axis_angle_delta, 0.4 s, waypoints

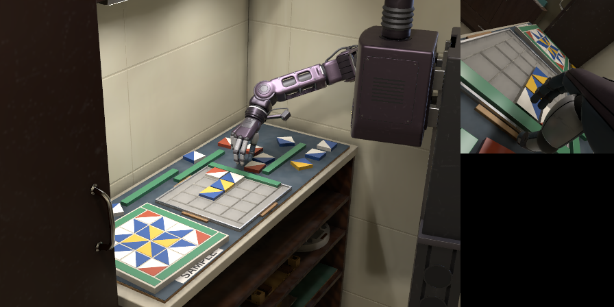R 444 -210 60, 5 20 -98, 23 95 21, 40, tips 12 13 104, 20 66 105, 5 66 105, -8 34 52, -18 33 47. Base. Camera -79 1511 933, 28 -86 -43, -95 -32 1

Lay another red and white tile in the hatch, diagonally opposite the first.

position: 2.5 -15.0 -0.5; rotation: -0.94 0.23 -0.23 10.7; gripper: 5.5; thumb: 0.0 -0.8 0.0; index: 0.0 0.7 0.0; middle: 0.0 0.8 0.0; ring: 0.0 0.0 0.4; little: 0.0 0.0 0.2
base: 0.0 0.0 0.0
